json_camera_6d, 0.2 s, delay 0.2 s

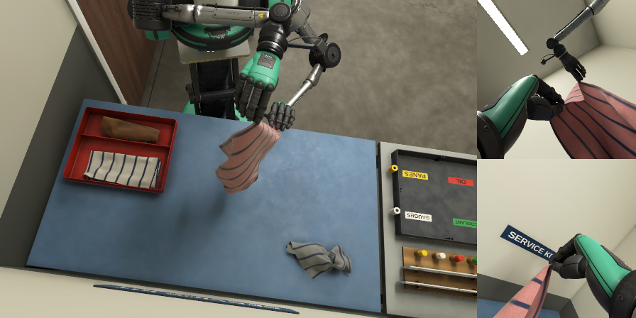R 38 -93 713, -26 85 45, -19 41 -89, 0, tips 14 46 124, 22 51 126, 4 49 125, -13 47 122, -27 49 109. L 106 -98 971, -19 65 -73, -17 71 68, 0, tips 15 -42 125, 24 -52 126, 5 -51 126, -12 -47 121, -27 -49 109. Base. Camera 2083, 7 -36 -93
{"right": {"position": [0.038, -0.093, 0.713], "rotation": [0.946, 0.318, -0.057, -0.192, 0.412, -0.891], "gripper": 0.000, "thumb": [0.014, 0.046, 0.124], "index": [0.022, 0.051, 0.126], "middle": [0.004, 0.049, 0.125], "ring": [-0.013, 0.047, 0.122], "little": [-0.027, 0.049, 0.109]}, "left": {"position": [0.106, -0.098, 0.971], "rotation": [-0.966, -0.258, 0.026, -0.171, 0.711, 0.682], "gripper": 0.000, "thumb": [0.015, -0.042, 0.125], "index": [0.024, -0.052, 0.126], "middle": [0.005, -0.051, 0.126], "ring": [-0.012, -0.047, 0.121], "little": [-0.027, -0.049, 0.109]}, "base": [0.000, 0.000, 0.000]}

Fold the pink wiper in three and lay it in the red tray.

{"right": {"position": [0.027, -0.058, 0.732], "rotation": [0.968, 0.248, -0.024, -0.140, 0.460, -0.877], "gripper": 0.000, "thumb": [0.017, 0.064, 0.116], "index": [0.020, 0.039, 0.121], "middle": [0.005, 0.044, 0.123], "ring": [-0.013, 0.047, 0.122], "little": [-0.027, 0.049, 0.109]}, "left": {"position": [0.110, -0.075, 0.984], "rotation": [-0.969, -0.246, 0.015, -0.132, 0.570, 0.811], "gripper": 0.000, "thumb": [0.018, -0.063, 0.116], "index": [0.020, -0.039, 0.120], "middle": [0.004, -0.044, 0.123], "ring": [-0.012, -0.047, 0.121], "little": [-0.028, -0.050, 0.109]}, "base": [0.000, 0.000, 0.000]}
